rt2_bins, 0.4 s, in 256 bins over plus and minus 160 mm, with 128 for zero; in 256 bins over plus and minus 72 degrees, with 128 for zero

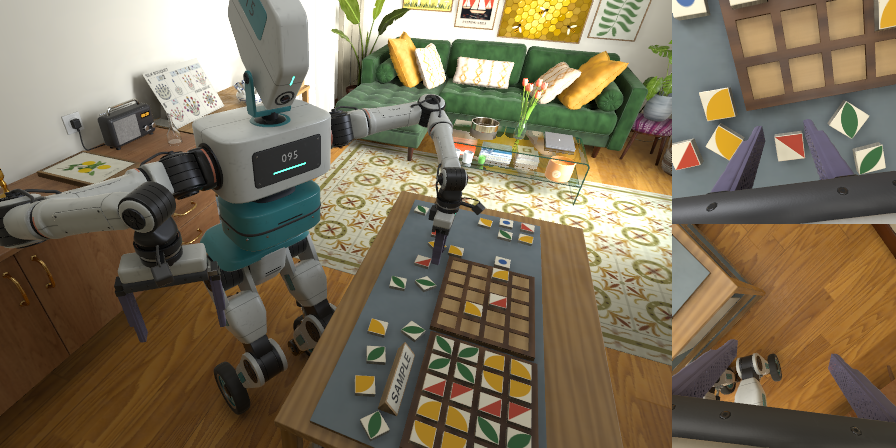R 350 -390 241, 0 0 -100, -42 -91 0, 128. L 397 359 57, 1 0 -100, 43 -91 0, 55. Base. Camera 905 -510 818, -62 55 -57, 65 76 2

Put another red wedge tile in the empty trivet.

0 128 128 128 128 128 128 0 104 114 125 128 128 127 145 128 128 128
